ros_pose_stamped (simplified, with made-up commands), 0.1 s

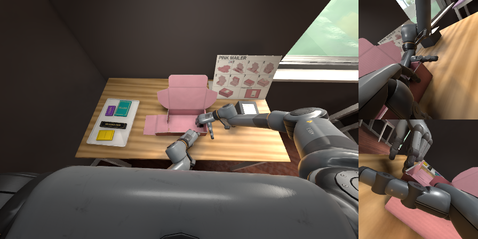R 470 -118 801, -2 23 -97, -7 97 23, 13, tips 123 4 47, 23 32 98, 6 35 93, -12 34 91. L 351 -66 855, 20 -12 -97, -82 53 -23, 52, tips 17 0 124, 28 -93 126, 6 -44 75, -13 -40 67. Base. Head 3 61. Camera 109 6 1542, 48 2 -88, 4 -100 0
right_pose: {position: {x: 0.4697, y: -0.1182, z: 0.8006}, orientation: {x: 0.035, y: -0.993, z: -0.114, w: 0.006}}
right_gripper: {position: 0.0134}
right_thumb: {thumb_x: 0.1227, thumb_y: 0.0037, thumb_z: 0.0470}
right_index: {index_x: 0.0228, index_y: 0.0324, index_z: 0.0977}
right_middle: {middle_x: 0.0056, middle_y: 0.0348, middle_z: 0.0933}
right_ring: {ring_x: -0.0120, ring_y: 0.0335, ring_z: 0.0915}
left_pose: {position: {x: 0.3509, y: -0.0657, z: 0.8550}, orientation: {x: -0.474, y: 0.873, z: -0.100, w: 0.057}}
left_gripper: {position: 0.0517}
left_thumb: {thumb_x: 0.0165, thumb_y: 0.0000, thumb_z: 0.1237}
left_index: {index_x: 0.0277, index_y: -0.0927, index_z: 0.1255}
left_middle: {middle_x: 0.0056, middle_y: -0.0438, middle_z: 0.0749}
left_ring: {ring_x: -0.0131, ring_y: -0.0401, ring_z: 0.0668}
base: {forward: 0.0000, left: 0.0000, turn_left: 0.000}
head: {pan: 0.044, tilt: 1.070}

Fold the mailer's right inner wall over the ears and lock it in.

right_pose: {position: {x: 0.4691, y: -0.1264, z: 0.7829}, orientation: {x: 0.029, y: -0.993, z: -0.114, w: 0.013}}
right_gripper: {position: 0.0106}
right_thumb: {thumb_x: 0.1227, thumb_y: 0.0042, thumb_z: 0.0466}
right_index: {index_x: 0.0229, index_y: 0.0267, index_z: 0.0907}
right_middle: {middle_x: 0.0056, middle_y: 0.0355, middle_z: 0.0939}
right_ring: {ring_x: -0.0120, ring_y: 0.0277, ring_z: 0.0818}
left_pose: {position: {x: 0.3579, y: -0.0673, z: 0.8529}, orientation: {x: -0.474, y: 0.873, z: -0.098, w: 0.056}}
left_gripper: {position: 0.0521}
left_thumb: {thumb_x: 0.0167, thumb_y: 0.0000, thumb_z: 0.1236}
left_index: {index_x: 0.0274, index_y: -0.0929, index_z: 0.1255}
left_middle: {middle_x: 0.0056, middle_y: -0.0438, middle_z: 0.0755}
left_ring: {ring_x: -0.0131, ring_y: -0.0401, ring_z: 0.0661}
